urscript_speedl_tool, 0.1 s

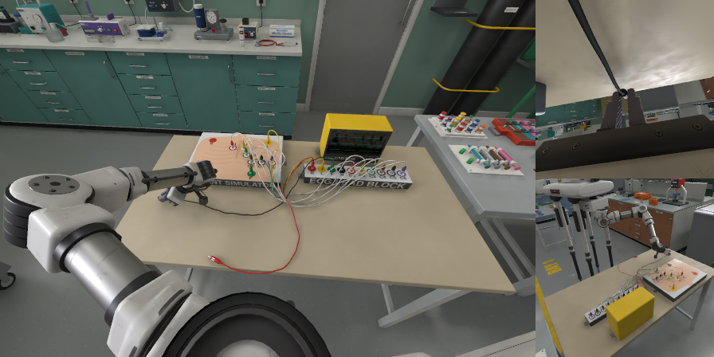R -368 612 473, -78 63 8, -8 2 -100, 11. Base. Camera 1466, 0 74 68, 100 0 0

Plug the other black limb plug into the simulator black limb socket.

speedl(in_tool([-0.060, -0.069, -0.166, -0.46, 0.92, -0.53]), a=5)
rq_move(255)
set_base([0.000, 0.000, 0.00])
